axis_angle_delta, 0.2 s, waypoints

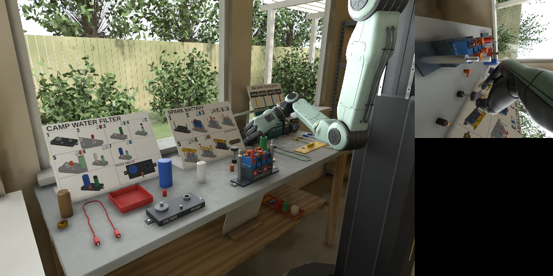R 210 -440 130, 35 -62 -70, 88 47 2, 14, tips 20 33 148, 20 80 150, 8 52 89, -13 48 79. Base. Camera 813 566 481, -35 -89 -28, -93 36 -1

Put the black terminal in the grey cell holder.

position: -2.5 -4.0 -2.2; rotation: -0.05 0.22 -0.97 5.1; gripper: 1.7; thumb: 0.0 -0.2 0.0; index: -0.1 0.2 0.0; middle: 0.0 -0.1 -0.1; ring: 0.0 0.0 0.0
base: 0.0 0.0 0.0
